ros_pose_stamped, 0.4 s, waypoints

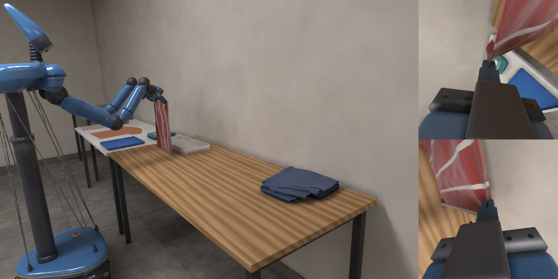R 763 -126 395, 72 25 -65, 67 0 74, 2. L 763 118 396, 71 29 -64, -67 0 -74, 2. Base. Camera -123 -2041 628, 53 81 -24, 83 -56 -5
right_pose: {position: {x: 0.7631, y: -0.1265, z: 0.3953}, orientation: {x: 0.606, y: 0.677, z: 0.365, w: 0.203}}
right_gripper: {position: 0.0021}
left_pose: {position: {x: 0.7628, y: 0.1179, z: 0.3961}, orientation: {x: -0.683, y: 0.595, z: -0.189, w: 0.380}}
left_gripper: {position: 0.0022}
base: {forward: 0.0000, left: 0.0000, turn_left: 0.000}

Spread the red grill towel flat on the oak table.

right_pose: {position: {x: 0.7313, y: -0.1262, z: 0.3696}, orientation: {x: 0.608, y: 0.676, z: 0.361, w: 0.207}}
right_gripper: {position: 0.0000}
left_pose: {position: {x: 0.7314, y: 0.1181, z: 0.3696}, orientation: {x: -0.682, y: 0.597, z: -0.192, w: 0.377}}
left_gripper: {position: 0.0000}
base: {forward: 0.0001, left: -0.0001, turn_left: 0.000}
